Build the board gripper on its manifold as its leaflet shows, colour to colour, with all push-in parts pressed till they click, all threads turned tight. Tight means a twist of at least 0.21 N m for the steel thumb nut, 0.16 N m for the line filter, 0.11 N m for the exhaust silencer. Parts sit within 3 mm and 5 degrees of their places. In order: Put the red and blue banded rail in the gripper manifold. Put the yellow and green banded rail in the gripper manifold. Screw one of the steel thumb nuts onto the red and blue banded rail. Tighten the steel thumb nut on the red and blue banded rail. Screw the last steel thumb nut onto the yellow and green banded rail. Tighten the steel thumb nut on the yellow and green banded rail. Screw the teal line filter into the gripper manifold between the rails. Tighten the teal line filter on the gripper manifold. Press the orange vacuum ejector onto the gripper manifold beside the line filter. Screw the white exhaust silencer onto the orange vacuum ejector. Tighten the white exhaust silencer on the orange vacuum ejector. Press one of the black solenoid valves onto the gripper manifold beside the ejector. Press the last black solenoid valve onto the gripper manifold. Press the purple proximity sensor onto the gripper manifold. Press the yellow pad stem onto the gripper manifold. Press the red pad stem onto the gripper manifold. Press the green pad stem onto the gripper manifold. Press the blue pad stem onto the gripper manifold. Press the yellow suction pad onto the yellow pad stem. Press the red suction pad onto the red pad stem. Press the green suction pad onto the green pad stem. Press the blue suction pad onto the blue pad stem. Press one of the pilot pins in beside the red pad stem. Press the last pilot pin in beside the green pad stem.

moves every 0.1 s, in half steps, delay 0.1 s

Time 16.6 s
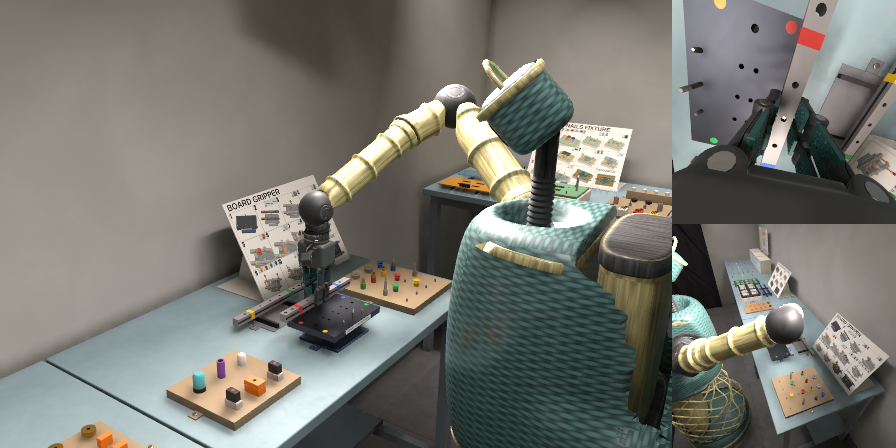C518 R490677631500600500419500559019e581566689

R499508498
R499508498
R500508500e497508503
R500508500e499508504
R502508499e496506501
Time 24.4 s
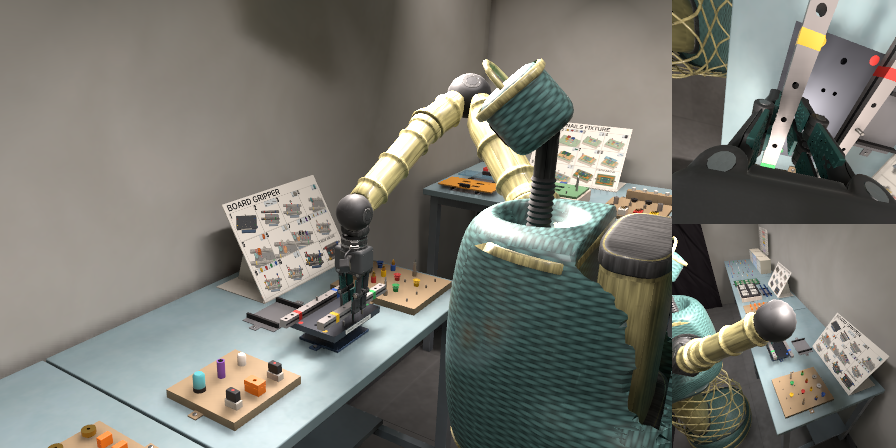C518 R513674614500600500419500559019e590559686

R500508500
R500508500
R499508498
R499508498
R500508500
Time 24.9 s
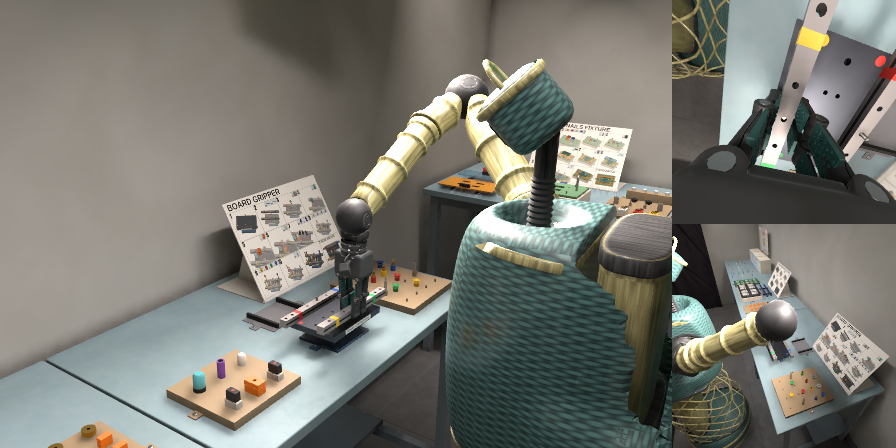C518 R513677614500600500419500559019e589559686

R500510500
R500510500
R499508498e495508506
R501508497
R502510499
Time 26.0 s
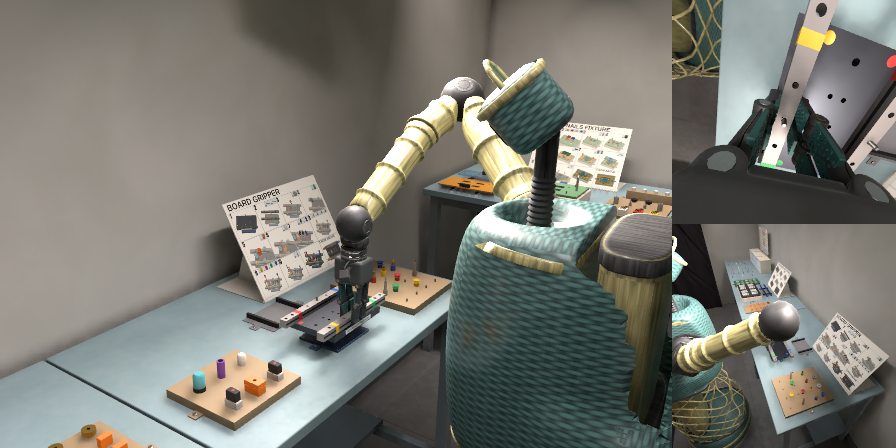C518 R513681614500600500419500559019e586561687

hold
hold
hold
hold
hold
R500482500
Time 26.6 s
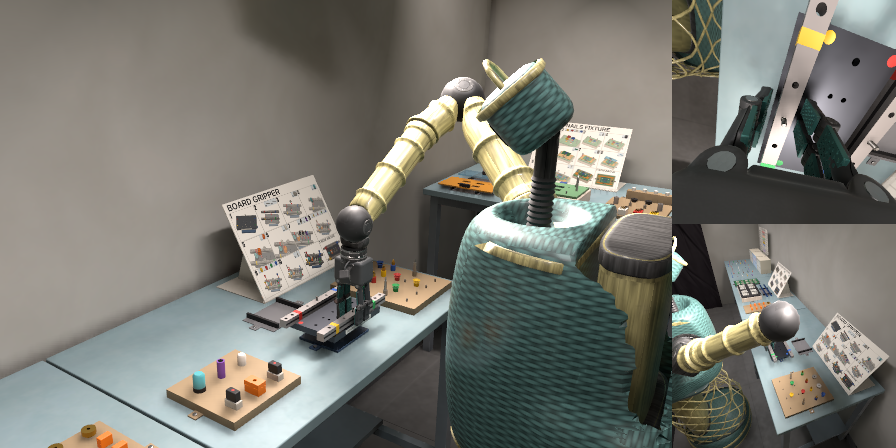C518 R513681614500600500419500559040e586561687

R501462502
R503450516e545494509
R505448536
R511458568
R514470592e589526537
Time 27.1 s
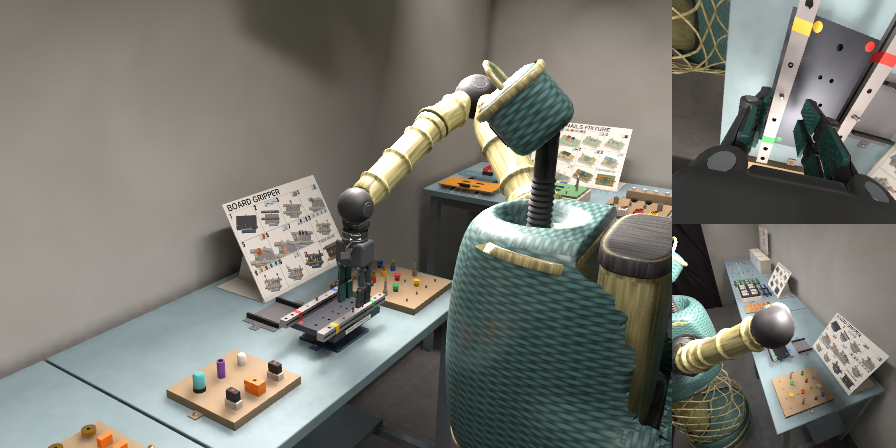C518 R514670620500600500419499559040e595560689

R515484604e590540541
R515496609500500500500e584542535
R515504609e576540529
R515506609e569542527
R516510606e561542523
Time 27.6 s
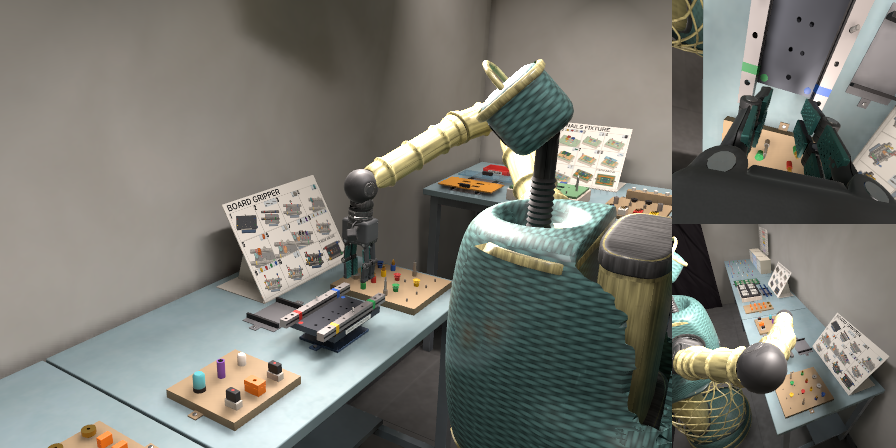C518 R518667649499600499419500559040e619570698

R514516607e554542519
R514518607e549542516
R516520606502500499496e548540514
R516522606e541540512
R514526607e533536511
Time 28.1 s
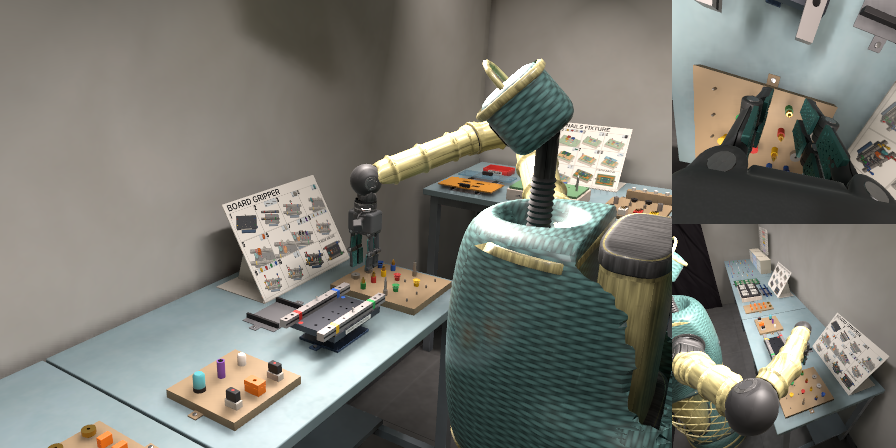C518 R522671679499600499419500559035e636582704

R514530607e528534510
R515532604e519534509
R514534598e515532508
R511536589e511528507
R507536565e502520506
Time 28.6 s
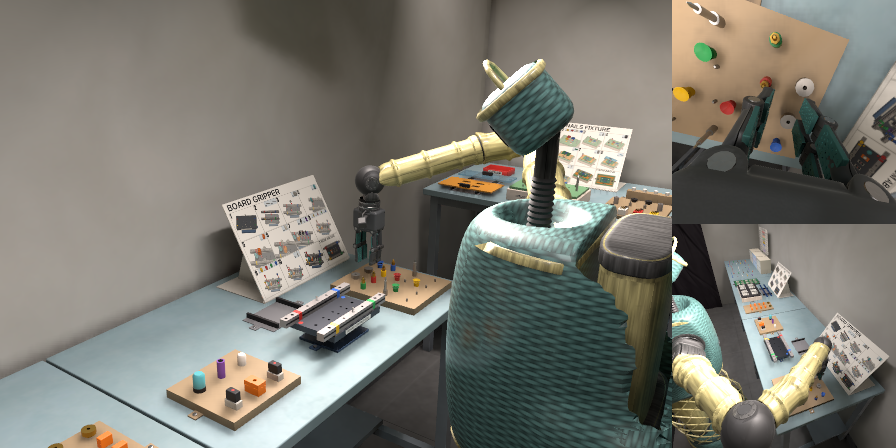C518 R527679707499600499419500559036e643592706

R505528538e499512504
R503516516e497506503
Re498502501
R497500499502500499500
hold
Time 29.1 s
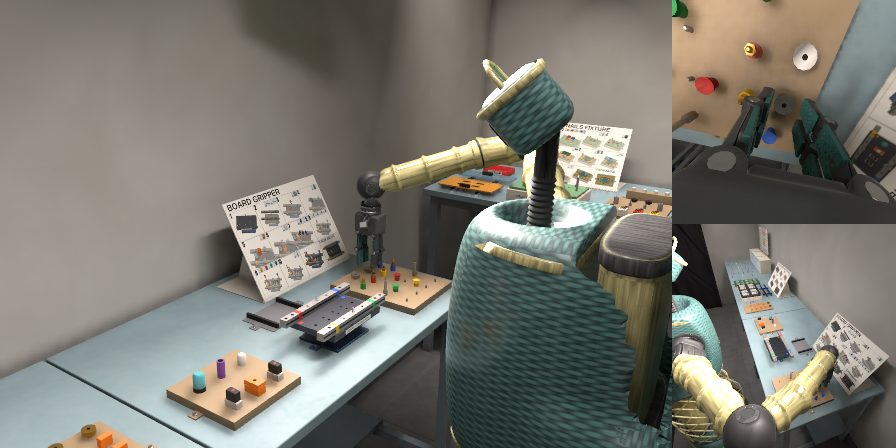C518 R528685714499600499419500559036e644595707

R499500498
R498510494
R497522490
R498526492
R499524496
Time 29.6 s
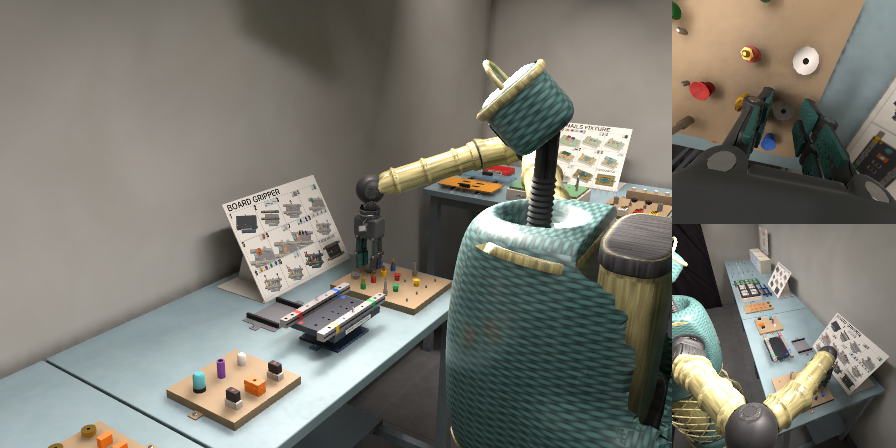C518 R527688713500600500419500559036e643595707

R499514498
hold
hold
R499498498500500500464
hold
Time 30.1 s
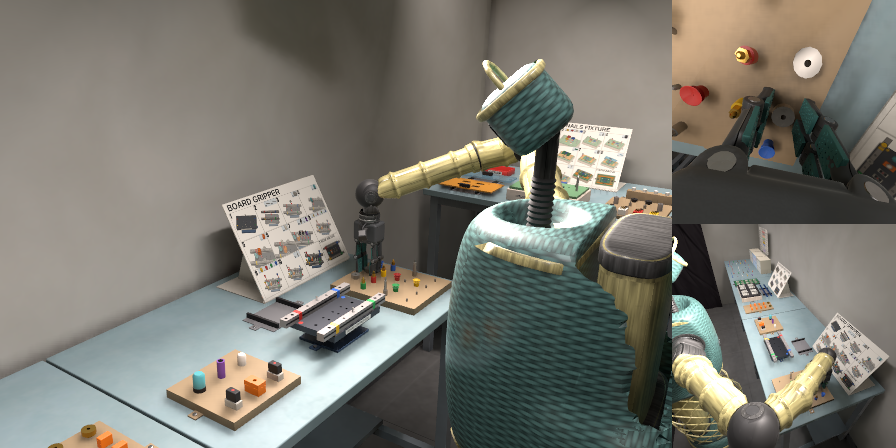C518 R527690713500600500419500559036e642595708

hold
hold
hold
hold
hold
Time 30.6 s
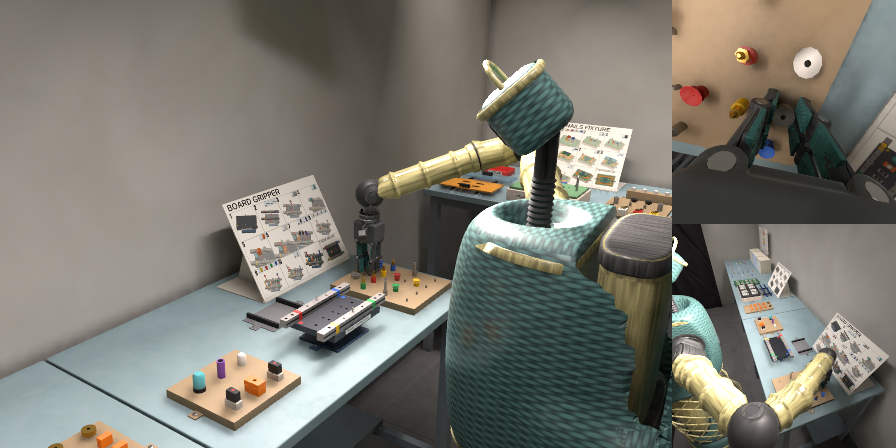C518 R527690713500600500419500559024e642595708

hold
R499498498
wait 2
R499484496
R496470493500498500500
R492456481502490499500e501490497
R486450467502482499500
R478450450500472500500
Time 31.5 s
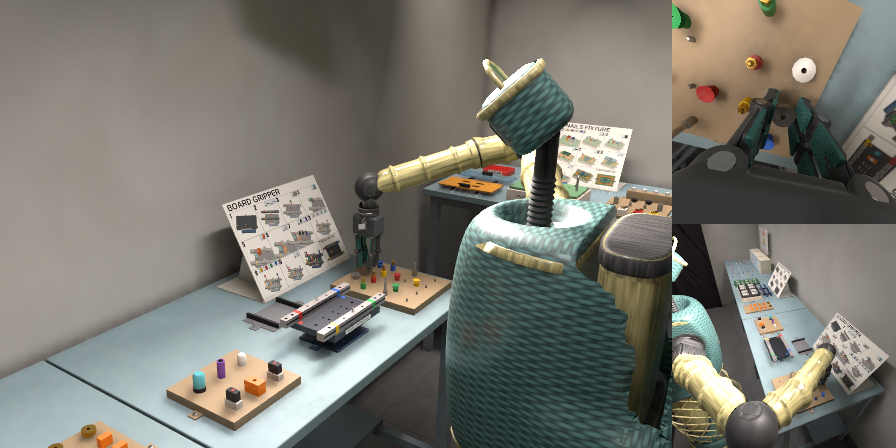C518 R526683710500600500416500554024e642594707

R472454437500466500500
R468462430500466500500
R467466428497464499500e465476494
R467472428497464499500e463480495
R467476427500464500500e458478494
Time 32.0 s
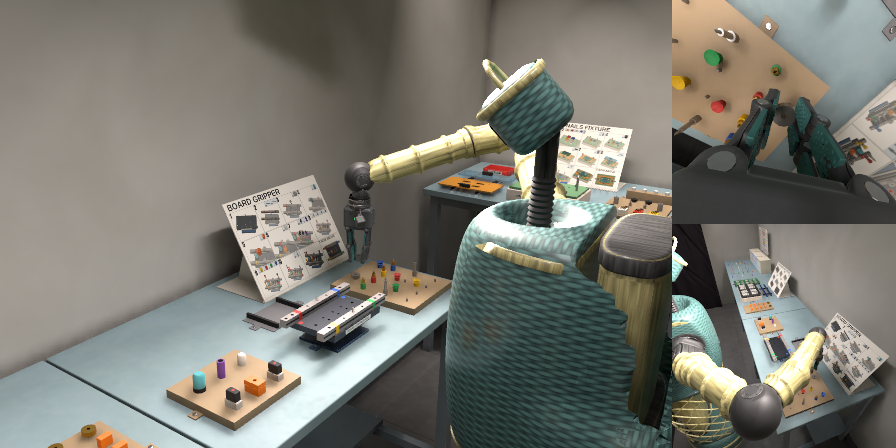C518 R518673693500600500403500525023e635586705

R466480425500464500500e456476495
R468482424498464501500
R467484427498466501500
R467486427498466501500
R466486425498464501500e449484491
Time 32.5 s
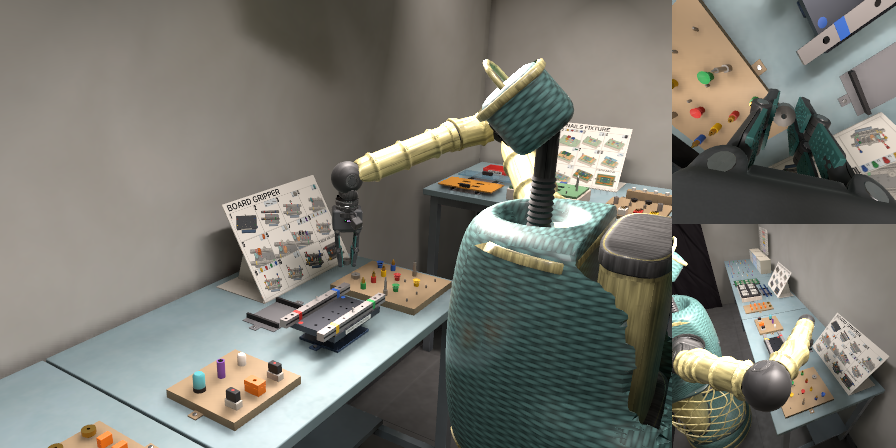C518 R509668673500600500400500491023e622579703

R466488425500464500500e447488491
R466492425500464500500
R466494423498464501500
R466496423498466501500
R466498425499466503500e438490483
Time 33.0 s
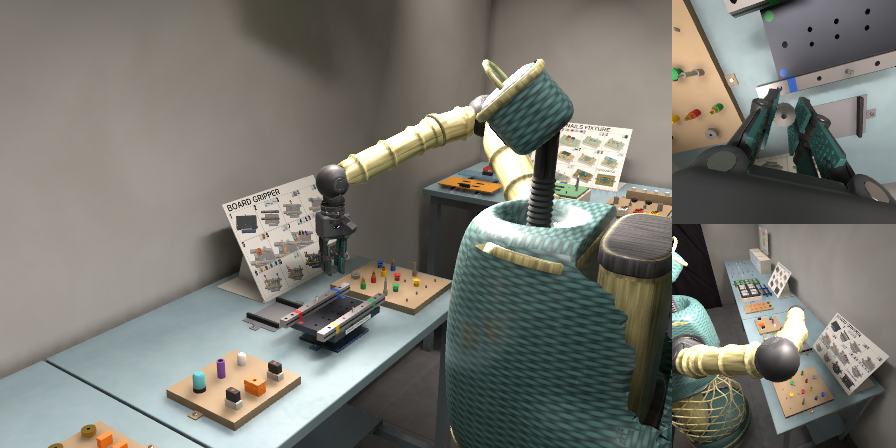C518 R499665652500600500409500458023e606574699

R466500425501464502500e439496485
R467504428500464500500
R472510437498466501500
R478516450498470501500
R489520472498478501500
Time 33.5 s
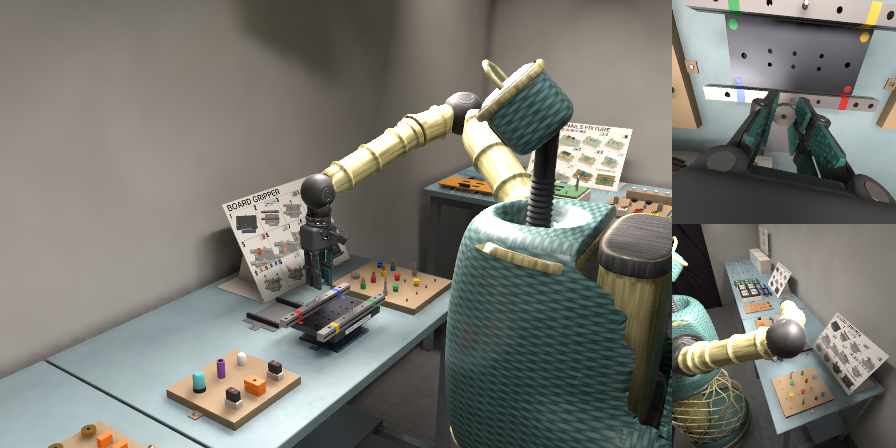C518 R491667633500600500428500431023e589572694

R495518491500486500500
R499512498
R500504500500498500500
hold
hold
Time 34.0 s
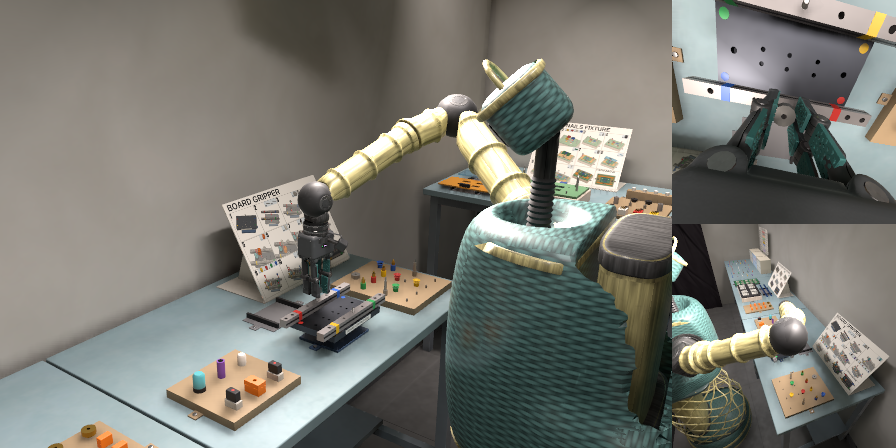C518 R490670631500600500435500424023e584573694

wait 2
R500504500
R500508500e500510506
R502508499
R500508500
R500508500
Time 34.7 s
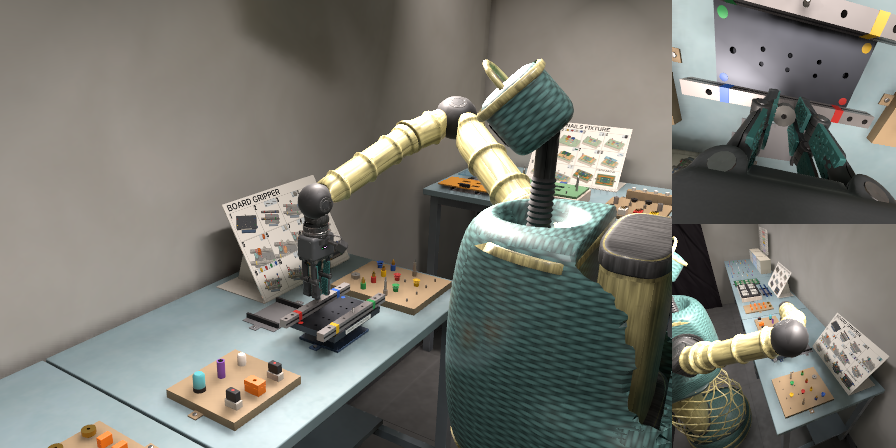C518 R490672631500600500434500424023e584574694

R499508498
R500508500
R500508500
R499506498
R499502498
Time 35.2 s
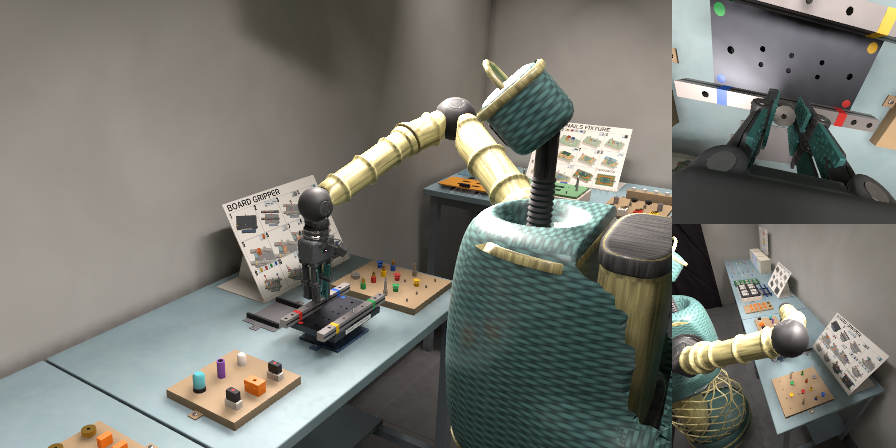C518 R490674631500600500434500424023e583575695

hold
hold
R499502498501522502507
R499502498501548502500
R499502498500574500500e498480488
R499502498498594501500
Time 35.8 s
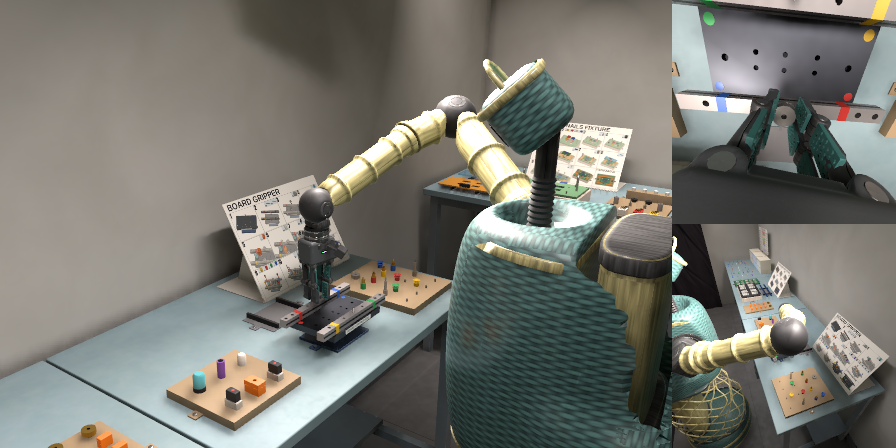C518 R490674631500600500422500437023e583573693

R499502498498604501500e498466480
R499500498500606500500
R499500498499604498500e493462471
R499500498499604498500
R499500498500604500500e491458465
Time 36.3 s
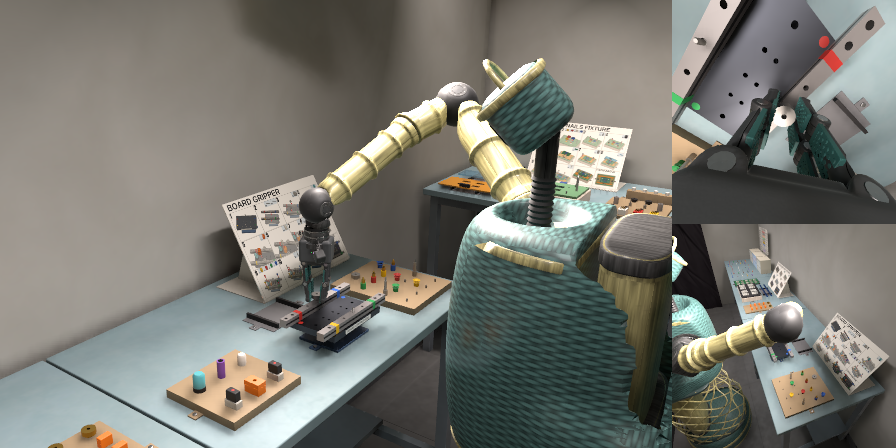C518 R490674631500600499404500526023e582564687

R499500498502606499500
R499500498501604497500e489454457
R499500498499604498500
R499500498500604500500e489452451
R499500498500604500500
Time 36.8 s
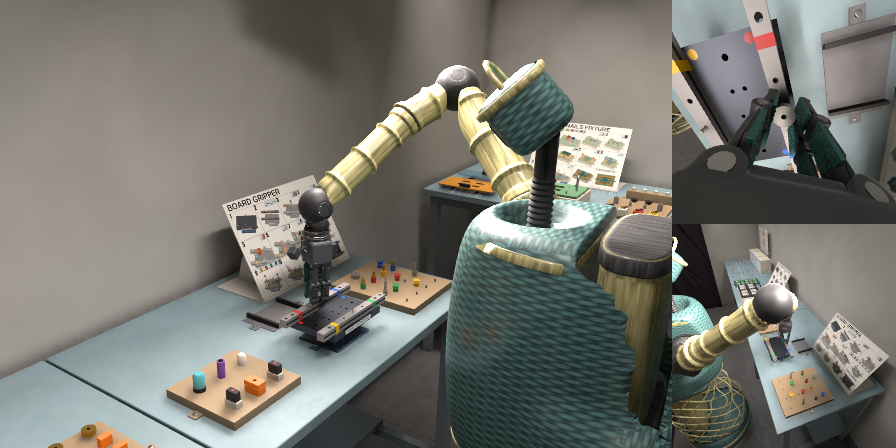C518 R490675631500600500469500595023e580551676

R499500498499604498500e483448438
R499500498501604497500e481448433
R499500498502604499500
R499500498502604499500e478452423
R499500498500604500500
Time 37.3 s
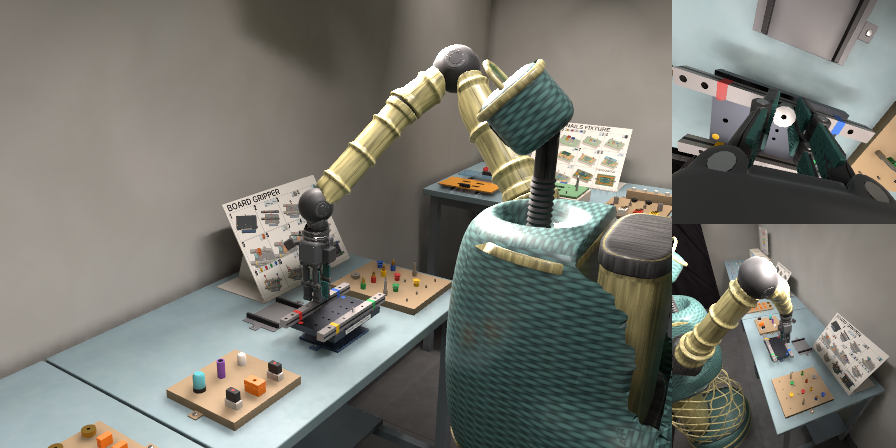C518 R490675631500600500563501578023e576537659

R499500498500606500500
R499498498502604499500e473462412
R500498500501604497500
R500498500499604498500
R500498500502602499500e472476410
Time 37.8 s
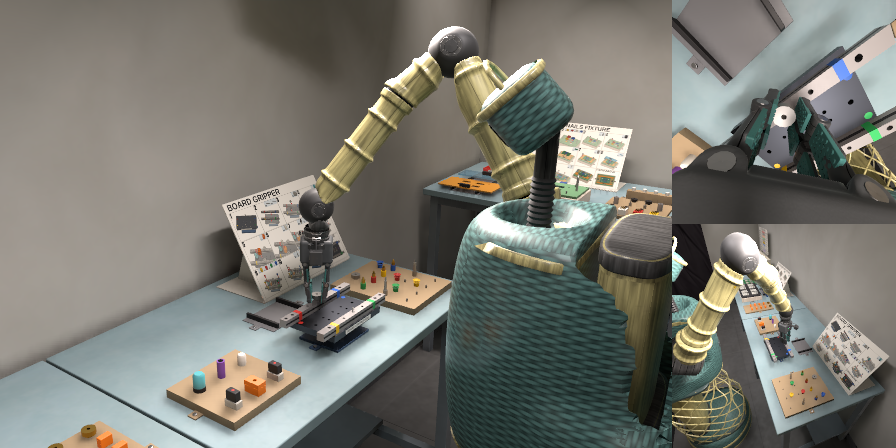C518 R490675631500600499599500489023e569527637

R500498500502588499500
R500498500502568499500
R500498500502538499500
R500498500502514499500
hold
